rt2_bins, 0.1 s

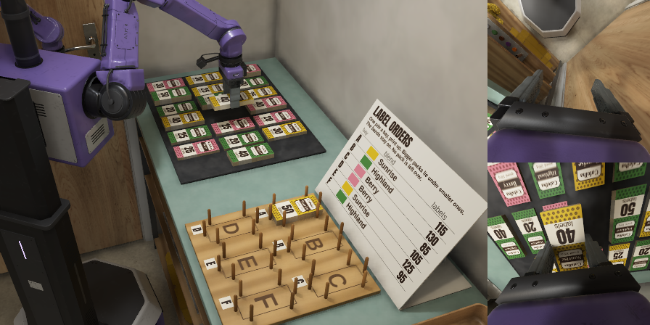R 393 -427 962, 0 0 -100, 79 61 0, 57. L 310 130 935, 0 0 -100, 26 97 0, 94. Base. Camera -955 -916 1831, 75 25 -62, 32 -95 0

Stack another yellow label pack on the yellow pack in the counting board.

0 114 116 128 128 128 128 127 128 128 128 128 128 128 0 128 128 128
